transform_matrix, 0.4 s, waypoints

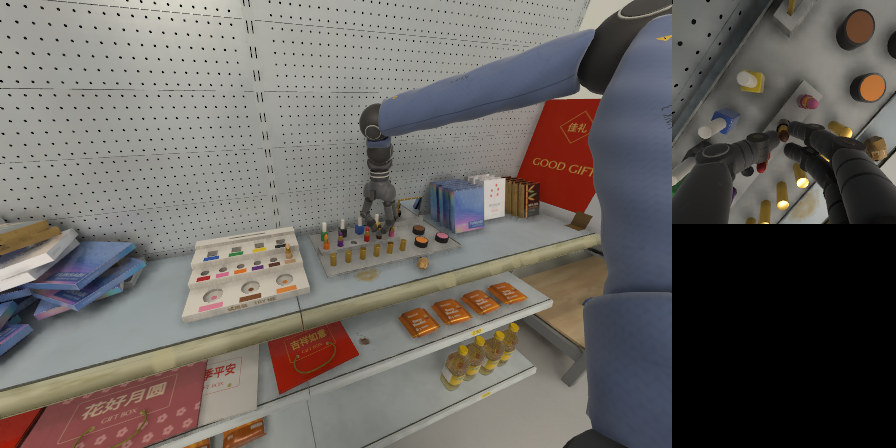R 752 -391 64, -4 -6 -100, -81 -58 7, 6, tips 0 -16 176, 15 14 178, -15 11 177. Base. Head -18 28. Camera 142 -34 451, 84 -27 -47, -31 -95 0
matrix: 0.580 -0.814 -0.036 0.752 -0.814 -0.578 -0.064 -0.391 0.031 0.067 -0.997 0.064; gripper: 0.006; thumb: 0.000 -0.016 0.176; index: 0.015 0.014 0.178; middle: -0.015 0.011 0.177
base: 0.000 0.000 0.000
head: -0.316 0.487

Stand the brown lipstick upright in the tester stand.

matrix: 0.580 -0.814 -0.036 0.753 -0.814 -0.578 -0.064 -0.391 0.031 0.067 -0.997 0.077; gripper: 0.000; thumb: 0.000 -0.007 0.172; index: 0.015 0.004 0.174; middle: -0.015 0.005 0.175
